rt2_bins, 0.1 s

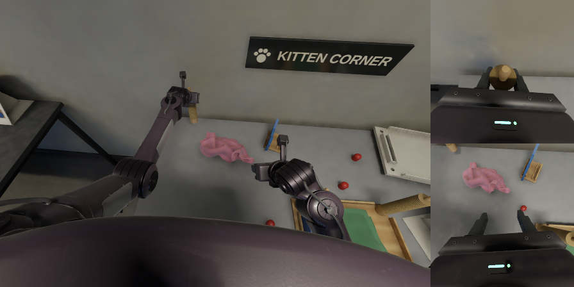R 383 -139 293, 49 8 -87, 17 -99 0, 66. L 766 190 219, 71 -4 -71, -5 -100 0, 43. Base. Camera 123 7 848, 52 5 -85, 10 -100 0

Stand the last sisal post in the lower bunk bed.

0 128 128 134 128 128 128 101 128 128 134 128 128 128 179 128 128 128
